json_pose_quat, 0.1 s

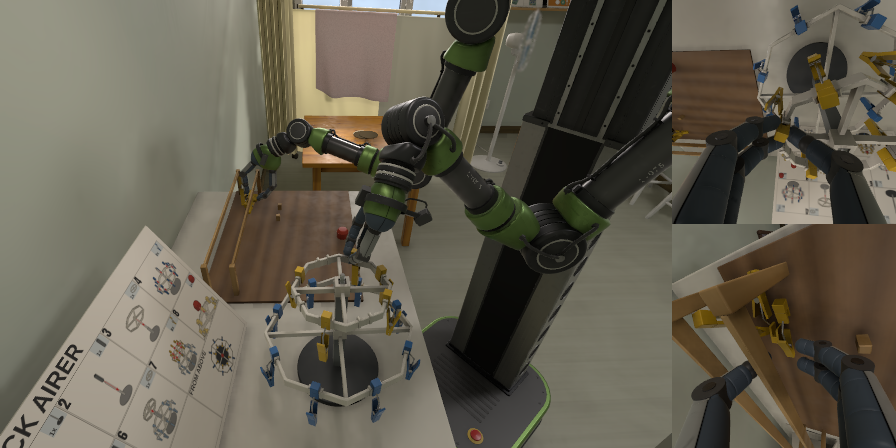R 414 -652 61, 43 -5 -90, -62 71 -34, 26, tips 0 -22 146, 12 21 146, -12 21 147. L 512 -95 239, 20 -26 -94, 70 71 -5, 2, tips 0 10 145, 12 -12 147, -12 -6 147. Base. Camera 869 262 662, -53 -61 -58, -77 64 3
{"right": {"position": [0.414, -0.652, 0.061], "rotation": [0.197, -0.365, 0.903, -0.108], "gripper": 0.026, "thumb": [0.000, -0.022, 0.146], "index": [0.012, 0.021, 0.146], "middle": [-0.012, 0.021, 0.147]}, "left": {"position": [0.512, -0.095, 0.239], "rotation": [0.145, 0.369, 0.914, -0.086], "gripper": 0.002, "thumb": [0.000, 0.010, 0.145], "index": [0.012, -0.012, 0.147], "middle": [-0.012, -0.006, 0.147]}, "base": [0.000, 0.000, 0.000]}

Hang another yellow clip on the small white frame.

{"right": {"position": [0.418, -0.656, 0.044], "rotation": [0.196, -0.365, 0.903, -0.109], "gripper": 0.027}, "left": {"position": [0.512, -0.095, 0.237], "gripper": 0.000, "thumb": [0.000, 0.005, 0.143], "index": [0.012, 0.000, 0.142], "middle": [-0.012, -0.006, 0.146]}}
